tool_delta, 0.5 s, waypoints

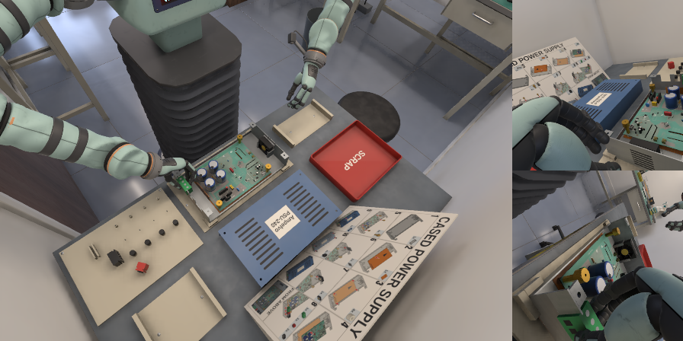R -146 675 318, 22 94 -25, 77 -1 64, 15, tips 13 25 105, 18 51 105, 3 52 105. L 151 579 554, -45 86 -23, -14 18 97, 20, tips 13 -23 104, 18 -56 105, 4 -55 106. Base. Camera 731, 7 88 48, 100 -8 0

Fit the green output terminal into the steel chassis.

R500500500500500500506t500497500i500503500m500504500 L500500500500500500499t500500500i500500500m500500500 B500500500
